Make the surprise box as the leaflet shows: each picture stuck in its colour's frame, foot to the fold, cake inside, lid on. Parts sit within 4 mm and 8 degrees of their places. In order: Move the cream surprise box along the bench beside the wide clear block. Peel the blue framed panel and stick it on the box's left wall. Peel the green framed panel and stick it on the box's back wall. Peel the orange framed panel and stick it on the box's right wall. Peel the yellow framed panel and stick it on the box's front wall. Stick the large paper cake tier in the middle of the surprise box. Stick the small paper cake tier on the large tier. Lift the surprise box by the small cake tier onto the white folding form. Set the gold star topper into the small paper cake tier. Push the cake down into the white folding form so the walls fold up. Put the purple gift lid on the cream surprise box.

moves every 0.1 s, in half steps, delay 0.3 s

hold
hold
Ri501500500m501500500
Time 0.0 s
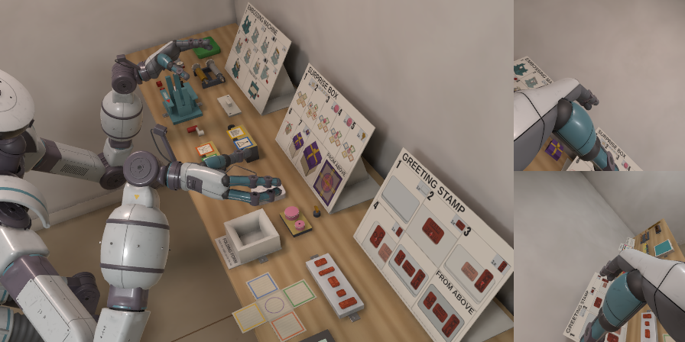C541 R475698473588521543545496411119t521486652i530630654m506630655e385763393 L423709630589505454455529416119t521513652i530370654m506370654e317821640

Ri503500500m502500500
Rm503500500
Ri503501500
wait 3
Ri500497501
R500498498499496504500t500503501i500494501m500496500
R499496496495490509500t500507501i500491501m500493500
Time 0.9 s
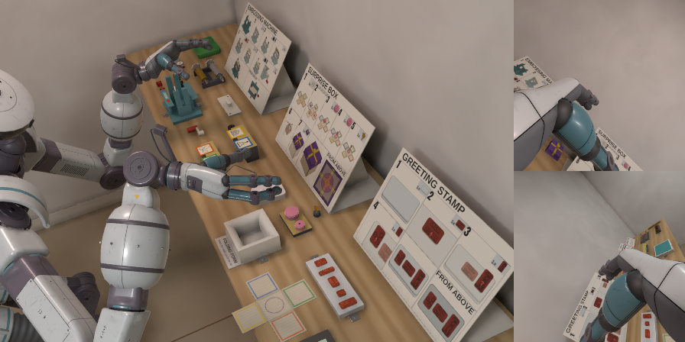C541 R475698473588521543545496411119t521486652i534630654m509630655e385763393 L423709630589505454455529416119t521513652i530370654m506370654e317821640

R499502492488478516500t500510501i500490500m500490500
R499514490481464525500t500511501i500490500m500489500
R496534486472452534500t500510500i500490500m500489500e457492463
R494554487464444537500t500511500i500490500m500489500e462506473
R497578490460440535500t500511500i500489500m500489500e465508476
R499586490456440532500t500511500i500489500m500489500e466490472
